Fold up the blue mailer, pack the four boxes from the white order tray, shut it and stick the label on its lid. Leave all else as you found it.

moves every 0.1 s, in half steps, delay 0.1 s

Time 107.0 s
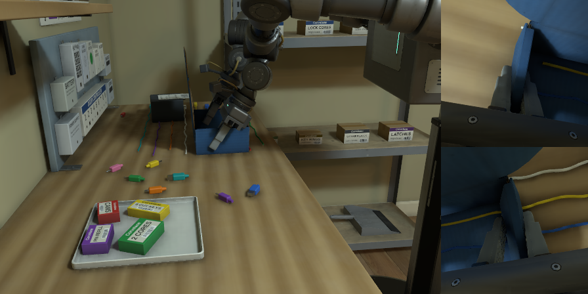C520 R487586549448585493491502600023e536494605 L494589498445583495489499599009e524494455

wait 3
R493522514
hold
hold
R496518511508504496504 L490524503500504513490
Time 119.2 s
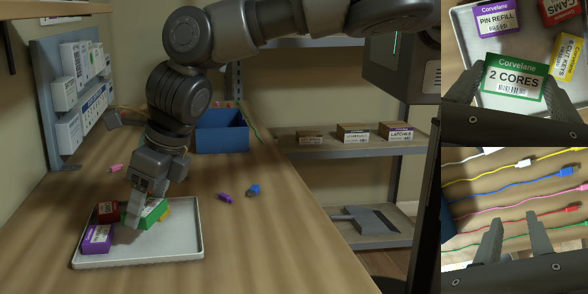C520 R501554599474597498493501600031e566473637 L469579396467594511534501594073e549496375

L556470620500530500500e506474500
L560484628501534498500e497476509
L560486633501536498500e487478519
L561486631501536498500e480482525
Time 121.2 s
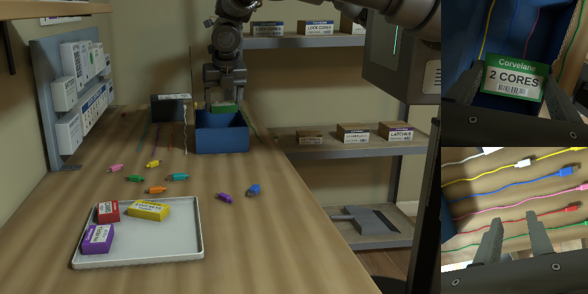C520 R501554599474597498493500600031e566473637 L501569527496594533599500513073e525485448

L482542585502512501500
L487564546502506501500
L491574514
L493578495
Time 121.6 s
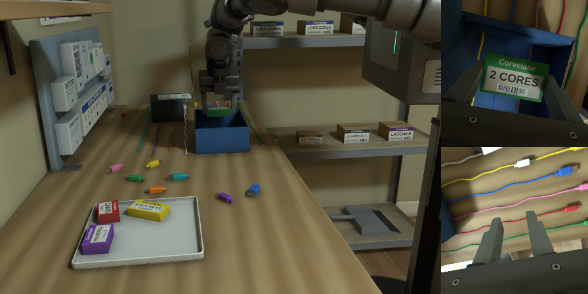C520 R501554599474597498493501600031e566473637 L498580539497594533600500507073e525494461

L496570494
L499554497
L500536500500500500511
L501516498
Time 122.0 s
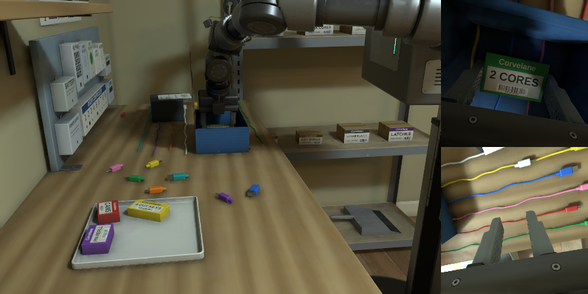C520 R501554599474597498493501600031e566473637 L498590538497594534600500507073e524500462

L501504498
hold
hold
hold
L500464500
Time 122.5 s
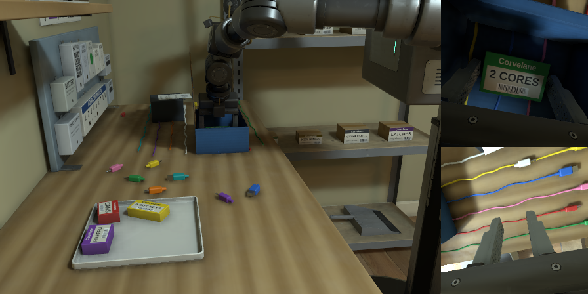C520 R501554599474597498493501600031e566473637 L498592538497594534600500507084e524502462

L503426499e505442493
L504390495
L509384482500498500496
L515412442500492500500
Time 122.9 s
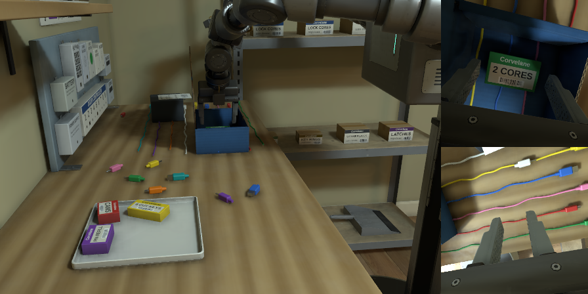C520 R501554599474597498493501600031e566473637 L498577538497594534600500507084e525489459

L520456397500486500500
L525488367500482500500
L527496361500480500496
L528498363501482498500
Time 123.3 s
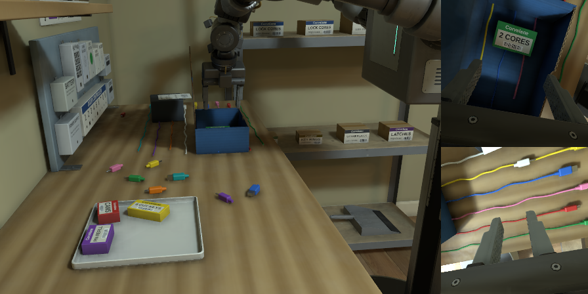C520 R501554599474597498493501600031e566473637 L502568518493594533599501517076e525483435

L528500365499482497496e524490370
L522500363498480499500e533490374
L514502362498476499496e540494378
L494504364500470500500e543504386
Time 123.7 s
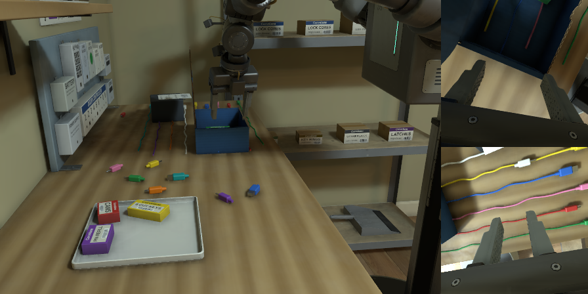C520 R501554599474597498493501600031e566473637 L506568495489594532596501528072e529482416

L472506365500464500496
L451512372500458500500
L435514379501456498496
L428516380498454499500
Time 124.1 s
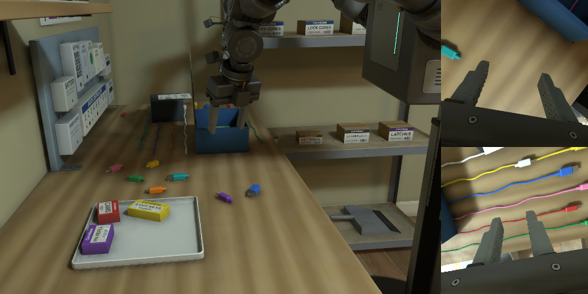C520 R501554599474597498493501600031e566473637 L502569469482594530587501550064e537484395

L427514380498452499496e530510453
L431512379499454502500
L431510379499456502496
L434512376500458500500
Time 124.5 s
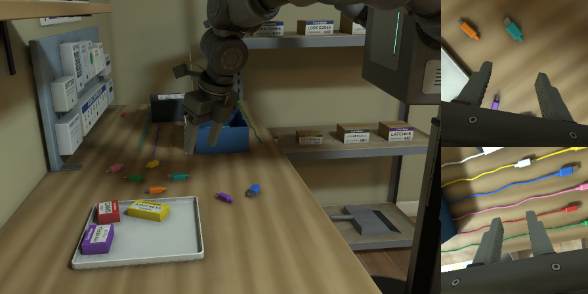C520 R501554599474597498493501600031e566473637 L487572445474594523567500574056e543487385

L436514377500460500500
L440524385499462502500
L449534401499468502500
L467526439499480502500
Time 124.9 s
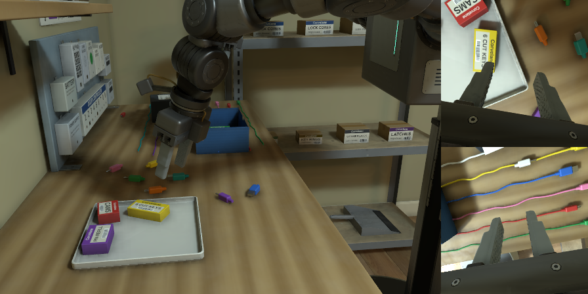C520 R501554599474597498493501600031e566473637 L475575421469594515544500590052e546491379

L485512476498492499497
hold
hold
L501500503499500502500
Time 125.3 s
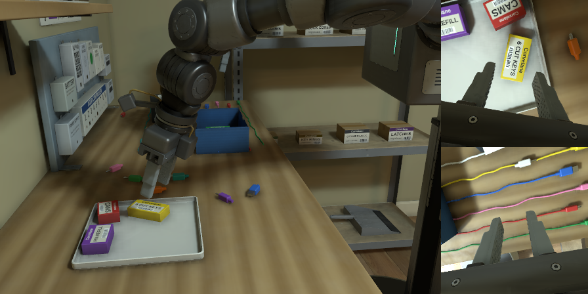C520 R501554599474597498493501600031e566473637 L470578413468594512536500593049e545494380

hold
hold
hold
hold
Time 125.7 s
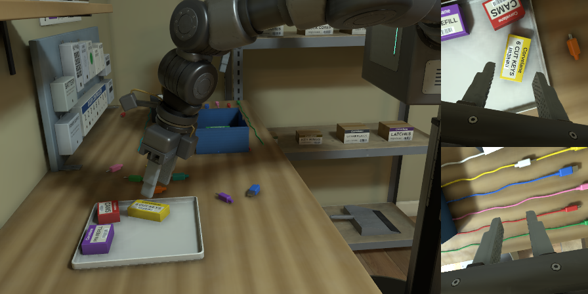C520 R501554599474597498493501600031e566473637 L470578413467594512536501593049e545494379

L492524504500502500496
L483546507e481520518
L482554508
L485542507
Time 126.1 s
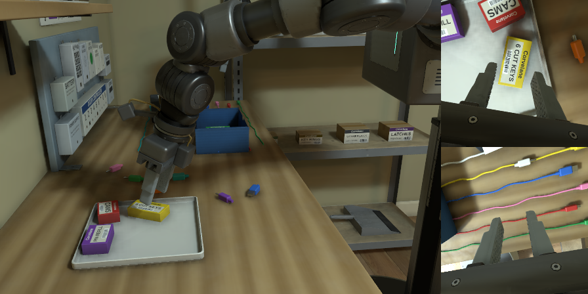C520 R501554599474597498493501600031e566473637 L468585415468594512537501593045e543497382

L490534505
L490528503500500500500
L493520502
hold
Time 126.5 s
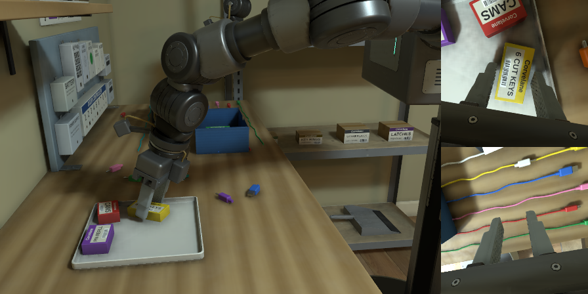C520 R501554599474597498493501600031e566473637 L466591415468594512537501593045e541500384

hold
L502498501500500500496
hold
hold
